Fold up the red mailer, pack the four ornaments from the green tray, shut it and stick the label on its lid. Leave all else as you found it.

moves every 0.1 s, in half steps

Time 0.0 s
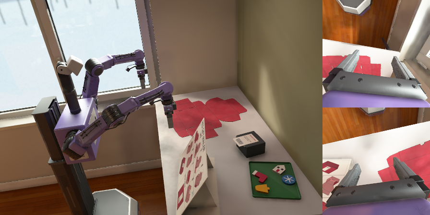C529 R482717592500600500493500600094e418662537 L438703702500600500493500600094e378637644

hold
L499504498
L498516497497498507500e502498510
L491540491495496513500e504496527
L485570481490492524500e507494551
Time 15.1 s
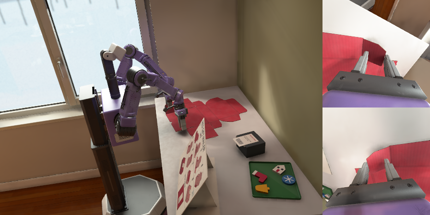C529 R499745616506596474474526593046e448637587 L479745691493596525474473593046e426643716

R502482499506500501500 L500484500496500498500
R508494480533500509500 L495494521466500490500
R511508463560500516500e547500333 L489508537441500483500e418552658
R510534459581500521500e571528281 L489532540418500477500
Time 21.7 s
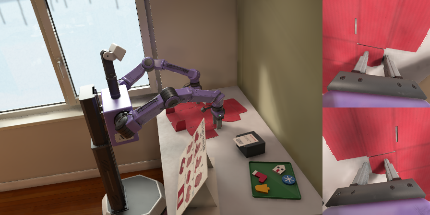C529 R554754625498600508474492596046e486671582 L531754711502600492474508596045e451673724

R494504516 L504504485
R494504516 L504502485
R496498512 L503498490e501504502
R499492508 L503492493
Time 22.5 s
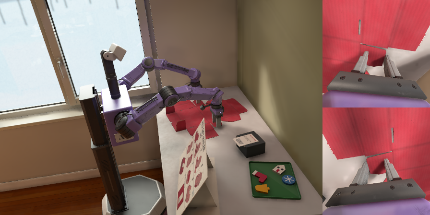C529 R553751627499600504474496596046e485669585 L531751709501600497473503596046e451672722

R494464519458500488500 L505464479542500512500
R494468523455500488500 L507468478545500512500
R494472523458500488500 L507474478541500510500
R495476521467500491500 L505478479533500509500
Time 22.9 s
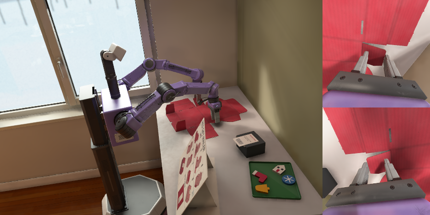C529 R553746629505598481474520595046e482670597 L532746707494598519474480594046e455669710

R498480511485498496500 L504480488515502504500
R502484499503498500500 L501484502497502500500
R507496478533500509500 L495494521467500491500e473490570
R511508463559500515500 L489508537441500483500e455498624
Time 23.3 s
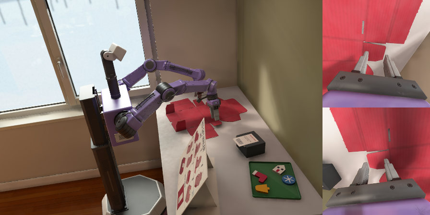C529 R553744630506597477474523594045e481670599 L532744706493597523475476594045e455669707

R508532460581500521500 L487532541418500477500
R508548470590500525500e545522331 L491550533408500474500
R503548493582500523500e538540363 L499548508418500477500
R498536514566500517500e532544402 L506536488436500482500
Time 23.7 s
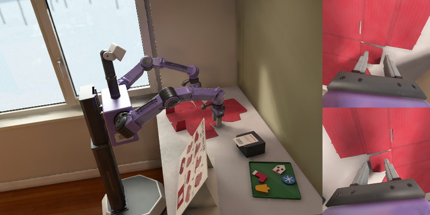C529 R554749625494598519474480595045e487670577 L530749711505598481474520595045e447673730

R494514523544500511500 L508514477458500488500
R493496522526500506500 L505496479474498491500
R494476519515500504500 L503476480484498494500
R494462519510500503500 L505462479490500497500
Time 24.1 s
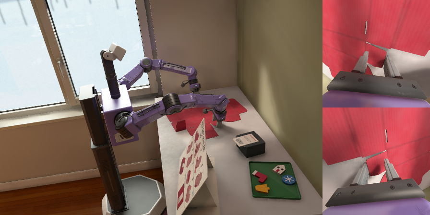C529 R553750628490592537475461589046e489673570 L531750708511592463475538589045e445678736

R492448530510500503500 L508450470490500497500
R487444541510500503500 L510444459492500499500
R485446552510500503500 L515446448489500498500
R484452558510500503500 L516450442489500498500
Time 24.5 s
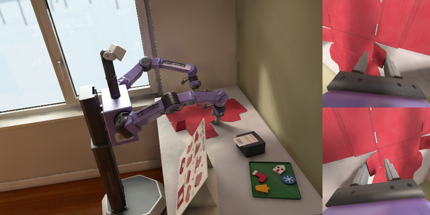C529 R552743633488590542476457587045e488671570 L533743703512590459476543587045e445675735

R484460560511500502500 L516462440489500498500
R484470560511500502500 L516472440489500498500
R484482558511502502500 L516484440490500497500
R484494560510500503500 L516494440490500497500
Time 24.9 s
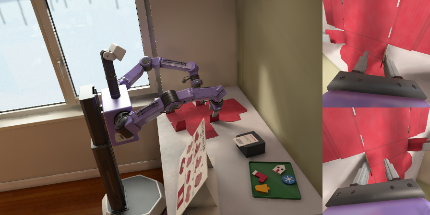C529 R549737642487588546476452584045e487670573 L535737694513588454476548585045e446674732

R484504558510500503500 L515504441490500497500
R484514558510500503500 L514514444490500497500
R485522555510500503500 L514522444490500497500e519522489
R485532555 L514530446
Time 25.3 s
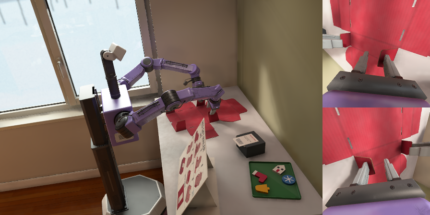C529 R547739650486585550477448582045e488672576 L537739686514585450477552582045e449675729

R486542546503500500500 L513540452497500500500
R489550540496500498500 L511550460504500502500
R491556529493500497500 L509556471507500503500
R494556519493500497500 L505556479508500501500
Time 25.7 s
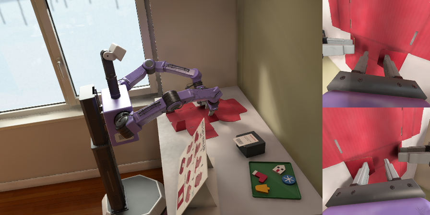C529 R545745657486585550477448582045e489675581 L539745679514586450477552582045e452679726

R496542512494500499500 L504542488
hold
hold
hold
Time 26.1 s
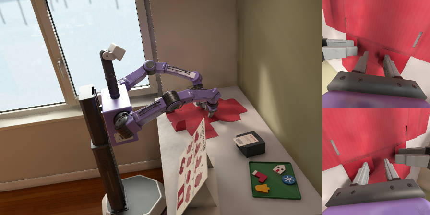C529 R545749658487587548477450584045e489676583 L540749678514587453477549584045e454680724

L500514497
hold
R500510503 L499508498
R501486494498500501500 L497484507502502503500
R506458481493500500500 L494456519505502504500
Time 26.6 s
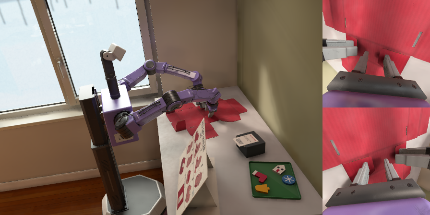C529 R545748658487587547477451584045e489676583 L539748678513588453477548584045e454679724

R512434455486500498500 L488434545512500506500
R520416427479500495500 L479418571519500506500
R524416405470500492500 L471418594530500508500
R527424388461500490500 L465424610540500511500
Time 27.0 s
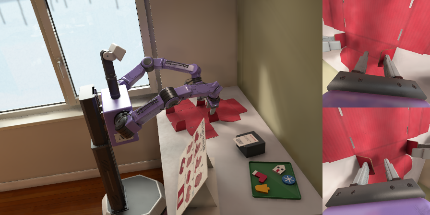C529 R548737647490592538475461589045e486670581 L536737688510592463476539589045e450673725

R517442368458500488500 L450442623542500512500e459446511
R503462351458500488500 L427462629542500512500e445446529
R479486341463500489500 L402486625537500511500e424450551
R457504342470500492503e450430418 L382504614530500508503
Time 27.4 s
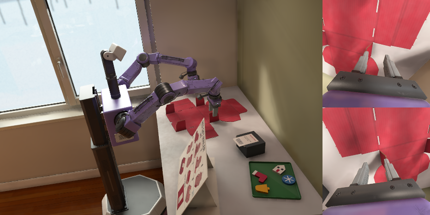C529 R548731626495598518474481595045e481660576 L526731707505598482474518595045e443665728

R436524349479500495500 L369524599522500507500
R425538358483500497505 L363538584516500506505
R423554376 L371554566511500505500
R429568396492500499500 L386568553508500504500
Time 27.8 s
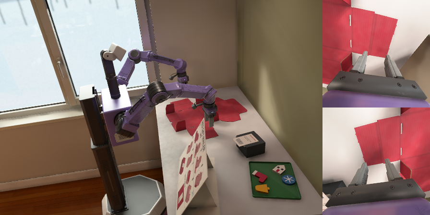C529 R538737605498599510474490596050e473651563 L507737720503600491473509596050e427659738

R448586429 L419586535e451518544
R468594461 L453594516e485526530
R484576484 L479576505
L493548500
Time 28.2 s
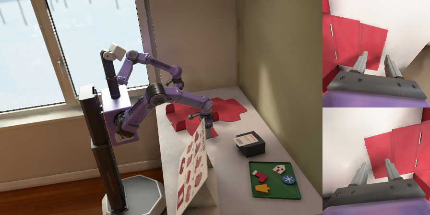C529 R533750599498600508474491596050e471651558 L499749723502600492473508596050e422662744

R499520498
hold
hold
hold
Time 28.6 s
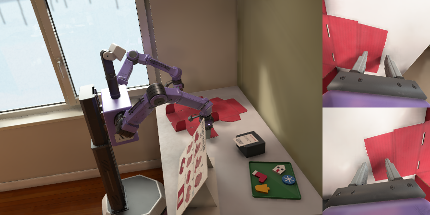C529 R533751599498600508474492596050e472652558 L499751723502600493473508596050e422663744

hold
hold
R498512501498498501500 L500512497
R498524501 L501524494
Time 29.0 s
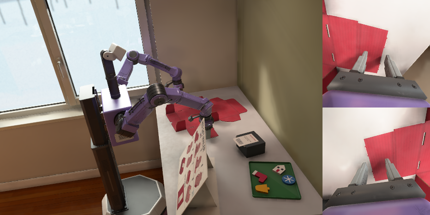C529 R533752599498600508474492596050e472652558 L499751723502600493473508596050e423663744

R500528503 L503528493
R501522504 L501524492
R497512510 L502512489
R496506515 L503506483
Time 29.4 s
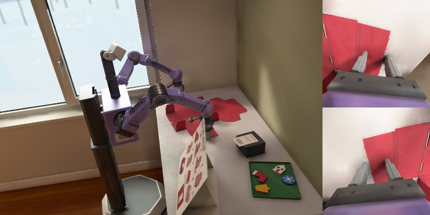C529 R533754599498600507473493596051e474653559 L499754722502600493473507596050e424664744

R495504518500500500500 L503504483
R495504518 L504504485
R496498512 L504498488497500500500
R499490508 L503490490499500498500
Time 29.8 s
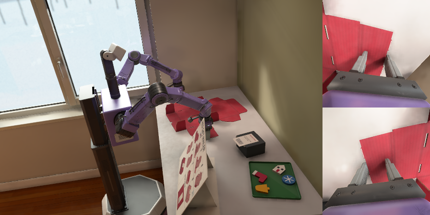C529 R532754601498600506473494596051e474653561 L499754720502600494474507596051e425663743

R497480507494500499500 L503480490506500501500
R497470510485500496500 L503470490515500504500
R495462513471500491500 L502462486527500508500
R494460519460500489500 L505460482539500510500e536454429
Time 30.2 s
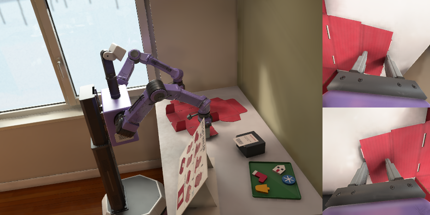C529 R532750601501600497473503596052e472650565 L500750720499600503473497596051e427660739

R493462525455500488500 L506460477545500512500
R492464527452500487500 L508462473548500513500
R493468532451500486500e469494612 L510468469548500513500
R493472532454500486500 L510472469547502511500
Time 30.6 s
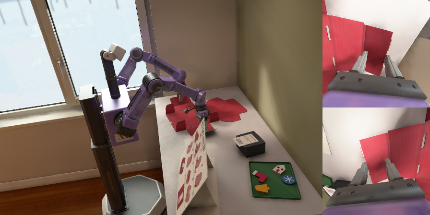C529 R531745604507596471475530592051e467647582 L500745717492596528474471592051e433653725

R496474522 L507474478533502509500
R499474508488498496500 L503474493514502502500
R504478485522498507500 L497478517478500493500
R510484466554498514500 L491484536447500483500e426520620
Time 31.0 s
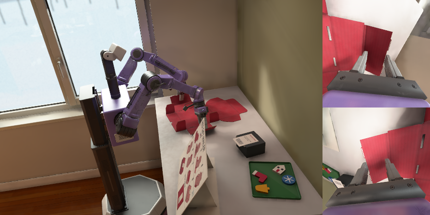C529 R531741605509594466475535590050e464647589 L501741716491594533475465591050e436650717

R514500454581500521500 L486500546418500477500e396554673
R513516452596500525500 L487514548404500475500e385590688
R509530464597500527500 L491530536403500473500e396616668
R506536477590500525500 L496536522411500474500
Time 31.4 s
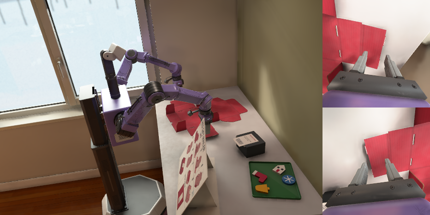C529 R533743599496599512473487595050e469649559 L499743722503599487474514596050e421660743

R504530488566502517500 L498530511436498482500
hold
hold
hold
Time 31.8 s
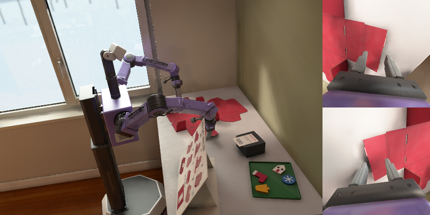C529 R533746597490594534475465590050e472658543 L499746723509593466475535590050e414671753

L500500500499500498500
L500500500
hold
R500502500 L499502498
R501516502506498501500 L500516493494500499500
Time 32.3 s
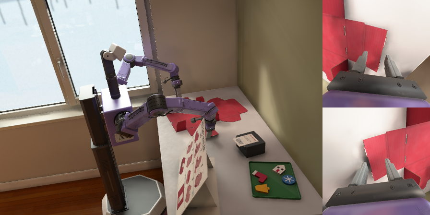C529 R533746598491594534475465590050e472658543 L499746723510593466475536590050e413672753

R502530503510498503500 L501530484489500498500
R500534510512498504500 L502534479
R497524517 L506522477
R495500521 L504500478
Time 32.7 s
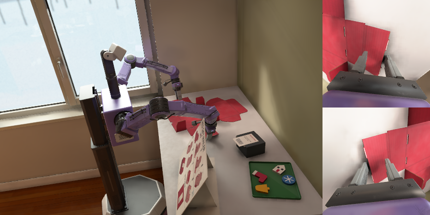C529 R533751599489591539475460588050e474662541 L499751721511592461476540588050e414674754

R494478519 L505478479
R494464519 L505464479
R493460522 L506460477
R491460529500500500500 L508460470
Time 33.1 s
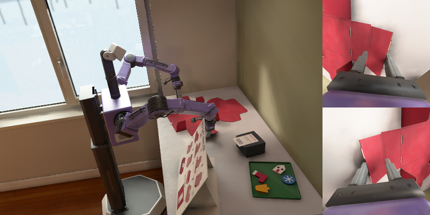C529 R533746601489592539475460588051e473660542 L500746718511592462476540588051e415671753

R491462536 L509462464
R488458545 L512458458
R487452551 L513452452
R482440561497500500500 L518440439501500502500e519470475
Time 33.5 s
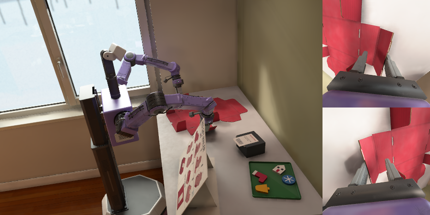C529 R531739607489592538475460588051e472657545 L501739712511592462476540588050e416668751

R478430574494500499500 L520430425504500502500
R472424596493500497500 L527424403507500503500
R467426613493500497500e487462568 L531426388
R463440628497500500500 L537440372
